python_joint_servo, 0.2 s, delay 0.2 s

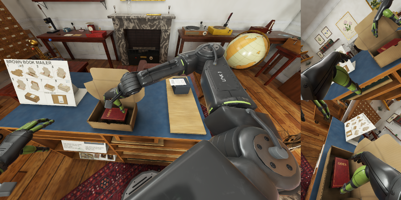R joints 101 41 -106 119 54 -53 65, 471 -59 983, 9 7 -99, 86 49 11, 96, tips 15 -10 124, 21 104 125, 4 104 125, -13 105 121, -27 100 105. L joints -1 40 8 122 70 -47 -22, 472 236 975, 51 -34 -79, -65 45 -61, 96, tips 15 12 123, 21 -106 124, 4 -106 126, -13 -107 121, -28 -104 102. Torso joints 417. Base. Head -31 47. Camera 87 -43 1391, 58 -36 -73, -52 -85 0
right.servo_j([1.761, 0.707, -1.849, 2.085, 0.942, -0.920, 1.139])
right.gripper.move(0.096)
right.move_thumb(0.015, -0.010, 0.124)
right.move_index(0.021, 0.104, 0.125)
right.move_middle(0.004, 0.104, 0.125)
right.move_ring(-0.013, 0.105, 0.121)
right.move_little(-0.027, 0.100, 0.105)
left.servo_j([-0.013, 0.693, 0.140, 2.137, 1.213, -0.818, -0.379])
left.gripper.move(0.096)
left.move_thumb(0.015, 0.012, 0.123)
left.move_index(0.021, -0.106, 0.124)
left.move_middle(0.004, -0.106, 0.126)
left.move_ring(-0.013, -0.107, 0.121)
left.move_little(-0.028, -0.104, 0.102)
torso.move(0.417)
base.move(0.000, 0.000, 0.000)
head.move(-0.549, 0.819)

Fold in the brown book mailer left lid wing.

right.servo_j([1.766, 0.697, -1.849, 2.083, 0.948, -0.930, 1.138])
right.move_ring(-0.013, 0.104, 0.121)
right.move_little(-0.028, 0.103, 0.103)
left.servo_j([-0.019, 0.696, 0.147, 2.136, 1.223, -0.816, -0.385])
left.move_thumb(0.015, 0.011, 0.123)
left.move_index(0.021, -0.106, 0.125)
base.move(-0.001, 0.073, -0.154)
